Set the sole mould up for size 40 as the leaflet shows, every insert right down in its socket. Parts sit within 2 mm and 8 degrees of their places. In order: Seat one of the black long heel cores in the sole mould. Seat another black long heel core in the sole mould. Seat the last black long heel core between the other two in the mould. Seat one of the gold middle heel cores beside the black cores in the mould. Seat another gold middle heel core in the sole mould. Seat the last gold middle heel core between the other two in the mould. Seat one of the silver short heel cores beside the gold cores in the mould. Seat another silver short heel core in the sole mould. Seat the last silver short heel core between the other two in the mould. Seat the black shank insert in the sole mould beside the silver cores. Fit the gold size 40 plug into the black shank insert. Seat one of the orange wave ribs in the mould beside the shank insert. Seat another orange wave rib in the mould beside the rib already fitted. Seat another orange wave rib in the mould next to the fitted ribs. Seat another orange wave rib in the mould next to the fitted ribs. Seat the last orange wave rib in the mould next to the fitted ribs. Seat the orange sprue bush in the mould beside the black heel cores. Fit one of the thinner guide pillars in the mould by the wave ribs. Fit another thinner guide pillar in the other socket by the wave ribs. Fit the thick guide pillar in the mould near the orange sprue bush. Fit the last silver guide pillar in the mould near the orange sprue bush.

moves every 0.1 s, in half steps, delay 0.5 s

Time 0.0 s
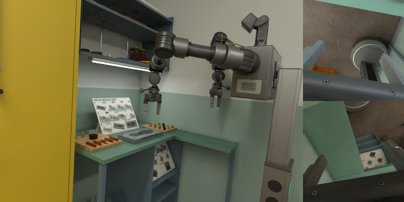C505 R614529592500600500436500423110e619406624 L503544540500600500564500577110e512450485

hold
R500506500 L500504500
R500518500e500518500 L500518500e500518500
R500536500e500536500 L500536500e500536500
R500550500e498550499 L500552500e500550500
R500556500e494556500 L500556500e499552502
R500552500e496552501 L500552500e500550500
R502544501e502544501 L500544500e500546500
R500528500e511528499 L502528501e501536498
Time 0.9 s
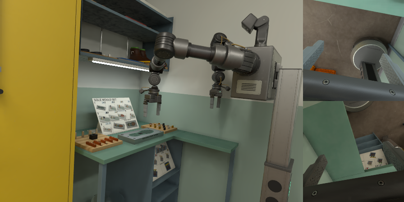C505 R614533592500600500436500423110e618410624 L503548540500600500564500577110e512453486

L502512501
R502502501
R502500501
hold
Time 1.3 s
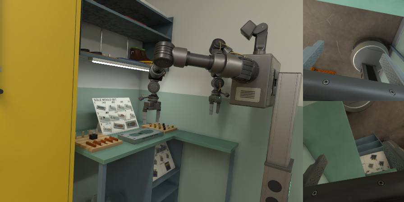C505 R614542592500600500436500423110e618418624 L503557540500600500564500577110e512461486

hold
hold
B500500503
B500500509
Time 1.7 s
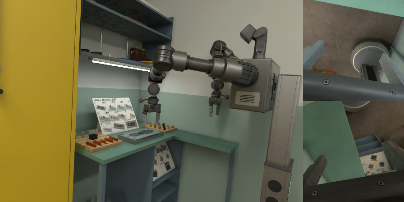C505 R614545592500600500436500423110e619422624 L503559540500600500564500577110e512465485

B500500519
B500500529
L499500496 B500500537
R499500498 B500500545
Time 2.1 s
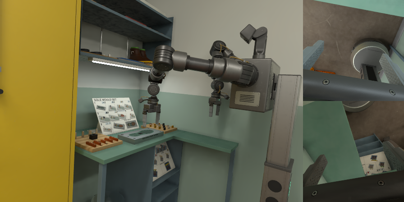C505 R614545592500600500436500423110e619422624 L503560540500600500564500577110e512466485

R499500498 L501500496 B500500552
L501500498 B500500559
L501500498 B500500566
B500500571
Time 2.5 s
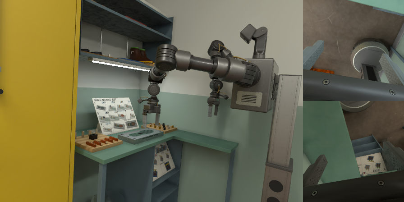C505 R609545588500600500443500418110e611422620 L503560528500600500557500582110e515466474

B500500576
B500500579
B500500583
L502498499 B500500584
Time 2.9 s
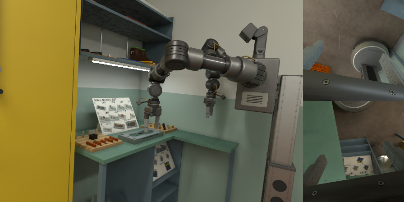C505 R601545580500600500455500411110e601422614 L504560505500600500545500589110e523466457

B500500586
B500500584
B500500583
B500500582
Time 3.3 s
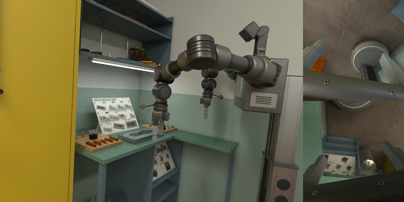C505 R590545563500600500479500402110e579422594 L515560466500600500521500598110e548466421

B500500578
B500500573
B500500568
L499500502 B500500563
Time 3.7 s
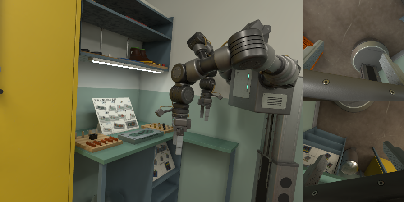C505 R584545547500600500501500400110e568422577 L532560436500600500499500600110e570466402

B500500556
L499500502 B500500548
B500500541
L497500503 B500500532
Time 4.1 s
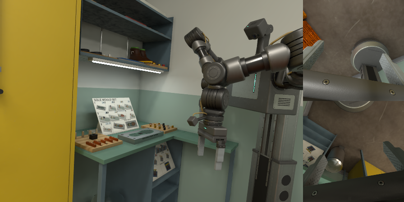C505 R582545529500600500523500403110e560422555 L556560409500600500477500597110e601466384

B500500523
B500500514
R499500504 L497498503
B505500501
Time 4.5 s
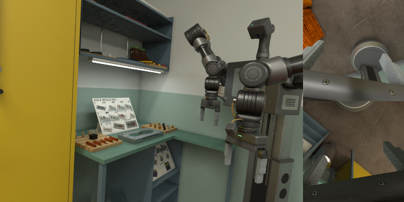C505 R583545516500600500538500408110e557422537 L576560394500600500462500592110e626466377

B513500499
B523500499
B532500499
B541500499
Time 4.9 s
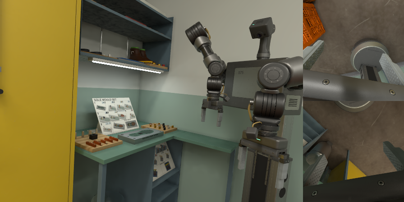C505 R583545512500600500544500410110e556422530 L584560389500600500456500590110e637466374

B548500499
B555500499
B560500500
B564500500
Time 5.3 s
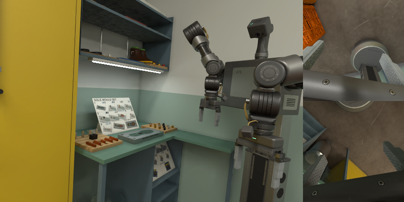C505 R576545509500600500544500410110e548422526 L576559386499600500456500590110e629466371

B568500499
B571500499
B572500499
B571500499
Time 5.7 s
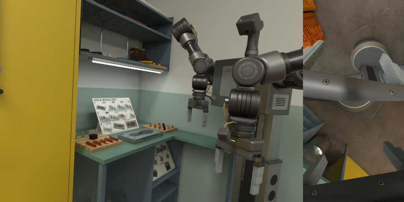C505 R559545500500600500543500410110e534422519 L559560378500600500457500590110e615466364

B570500499
B568500500
B564500500
B558500499
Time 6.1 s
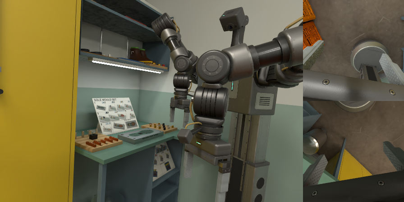C505 R532545488500600500543500410110e509422507 L532560365500600500457500590110e589466352

B552500499
B545500499
B537500500
B529500500
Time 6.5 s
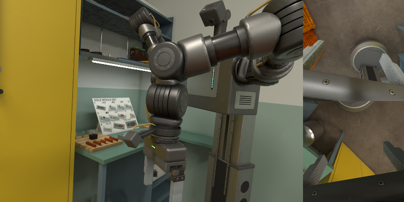C505 R506545475500600500543500410110e482422494 L505560353500600500457500590110e562466339

B520500500
B511500500
B504500497
B500500490
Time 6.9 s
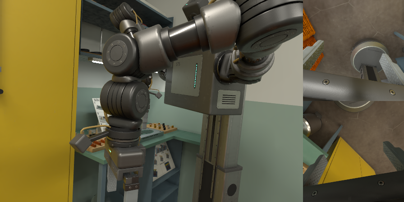C505 R486545466500600500543500410110e462422485 L486560344500600500457500590110e542466329

B499500478
B500500466
L495500503 B500500454
B500500444
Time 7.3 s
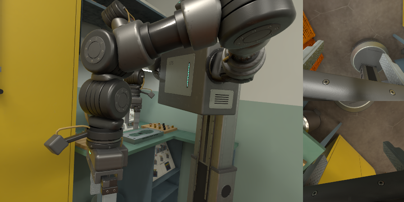C505 R480545463500600500543500410110e453422481 L479560341500600500457500590110e533466325

R497500503 L495500503 B500500436
B500500430
L501498504 B500500425
B500500421
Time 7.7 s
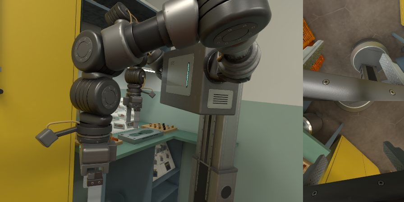C505 R480545469500600500536500407110e454422487 L470560347499600500464500593110e525466327

B500500419
R499500502 B500500420
B500500420
B500500425
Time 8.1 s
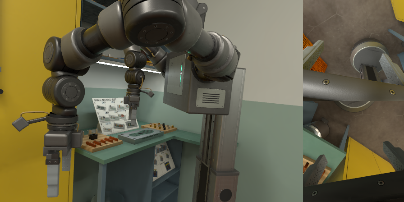C505 R479545484500600500518500402110e457422506 L446560366500600500482500598110e498466336

B500500432
B500500439
B500500447
L501500496 B500500458
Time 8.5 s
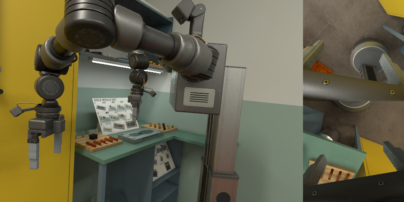C505 R482545503500600500494500400110e466422529 L423560396500600500506500600110e466466354

R501500498 B500500468
B500500480
R501500496
R499500496 L501500496
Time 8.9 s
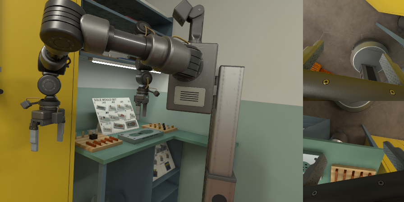C505 R489545517500600500475500403110e478422547 L409560424500600500525500597110e442466375

hold
hold
hold
hold
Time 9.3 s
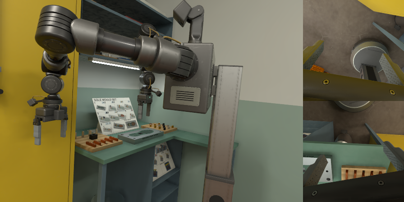C505 R492545523500600500467500406110e485422554 L406560436500600500533500594110e433466387

R502508507500508500500e490518514
R505520512500518500500e480536528
R508534523500530500500e476546535
R509542536500538500492e475558545
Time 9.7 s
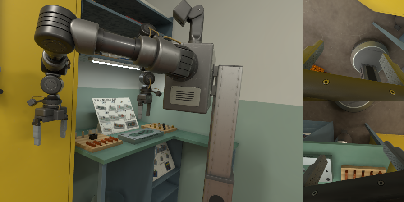C505 R492545522500600500467500406110e485422554 L406560435500600500533500594110e433466387

R513546543500540500500e475572559
R515546544500542500490e478576564
R515546542500542500500e483580566
R513546541500542500493e490586572
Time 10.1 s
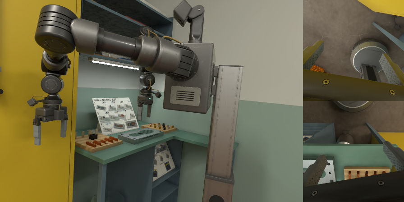C505 R493549524500600500457500410110e482428558 L406560435500600500533500594110e433466387

R513548541500542500500e497592576
R511546543501542502494e503586569
R513538543502544501500e512576566
R513528541500542500494e520552562
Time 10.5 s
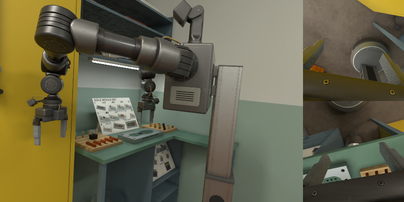C505 R495557532500600500436500423096e479438567 L406560436500600500533500594110e433466387

R513514541500542500500e525530557
R513504541499542502494
R513500541500542500500e535516560
R513500541500542500494e536514556
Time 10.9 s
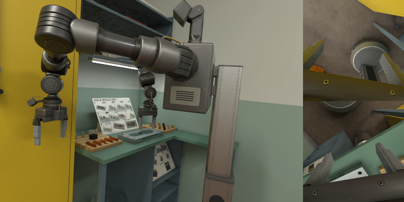C505 R497566540500600500416500445083e478456582 L406560436500600500533500594110e433466387

R513500541500542500500e536510550
R513500543502542501494e534502543
R513500543502542501500e536492543
R513500541500542500494e535484537
